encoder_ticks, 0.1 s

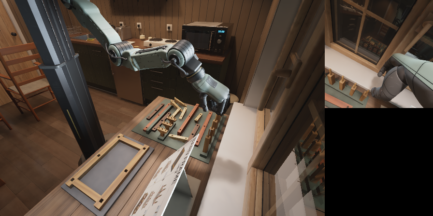R joints 41 50 56 16 -70 -9, 728 -460 231, 11 14 -98, 87 -50 3, 25, tips 19 25 149, 20 86 150, 8 53 90, -13 49 79. Torso joints 737. Base. Camera 533 -960 594, -1 82 -57, 100 1 -2
2519,2620,2685,2232,1255,1946,25,19,25,149,20,86,150,8,53,90,-13,49,79,737,0,0,2048

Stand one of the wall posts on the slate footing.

2519,2623,2689,2231,1249,1948,25,19,25,149,19,86,150,8,53,89,-13,49,79,714,0,0,2048
